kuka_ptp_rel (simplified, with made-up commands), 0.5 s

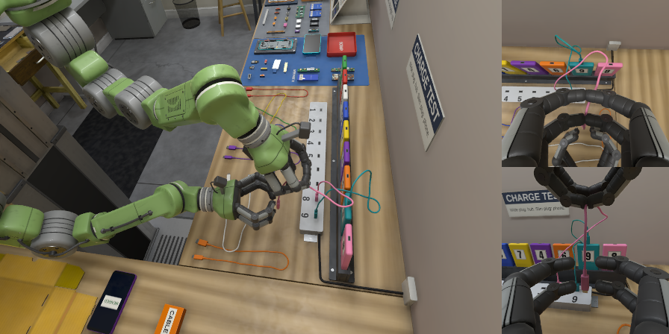R joints -22 -25 43 84 128 25 -52, 630 -49 168, 99 12 -6, 12 -99 -1, 24, tips 18 -20 131, 18 20 131, -18 20 131, -18 -20 131. L joints -27 33 57 31 129 115 -105, 687 -51 259, 50 0 -87, -1 -100 0, 0, tips 18 5 131, 18 -5 132, -18 -6 131, -18 6 131. Torso joints 671. Base. Camera 712 -395 756, -21 58 -78, 98 17 -14

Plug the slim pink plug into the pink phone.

R: PTP_REL {A1 0.19, A2 1.14, A3 0.03, A4 -1.20, A5 0.35, A6 -0.18, A7 -0.24}
R: GRIP(12.5)
R: SET_thumb({thumb_x 0.0, thumb_y 6.9, thumb_z -0.8})
R: SET_index({index_x 0.0, index_y -5.5, index_z -0.1})
R: SET_middle({middle_x 0.0, middle_y -5.2, middle_z -0.2})
R: SET_ring({ring_x 0.0, ring_y 5.5, ring_z -0.1})
